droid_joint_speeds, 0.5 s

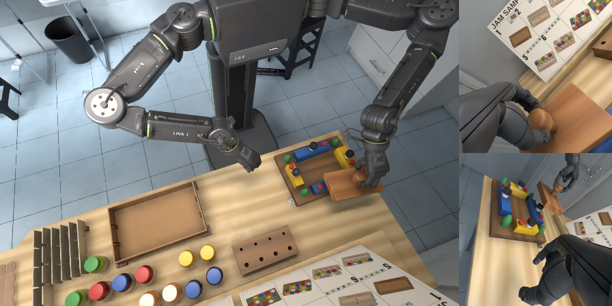R joints 77 61 -106 130 44 -41 37, 397 -124 76, 0 0 -100, 65 76 0, 25, tips 13 13 104, 13 66 105, 5 36 62, -8 34 56, -18 33 49. L joints 100 45 -120 104 53 -48 73, 576 178 130, 1 0 -100, -99 11 -1, 28, tips 13 -19 104, 20 -59 105, 6 -60 105, -8 -35 48, -18 -35 43. Torso joints 674. Base. Camera 695 -289 845, -42 14 -90, 33 94 -1

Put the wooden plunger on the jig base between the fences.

[0.00, 0.00, 0.00, -0.01, 0.00, 0.00, 0.00, 0.69, 0.000, 0.000, 0.000, 0.000, 0.000, 0.000, 0.000, 0.000, 0.000, 0.000, 0.000, 0.000, 0.000, 0.000, 0.000, -0.09, 0.05, 0.01, 0.66, -0.41, -0.54, 0.70, 0.84, 0.000, 0.000, 0.000, 0.000, 0.000, 0.000, 0.000, 0.000, 0.000, 0.001, -0.003, -0.004, 0.000, 0.000, 0.000, 0.001, 0.000, 0.000, 0.000]
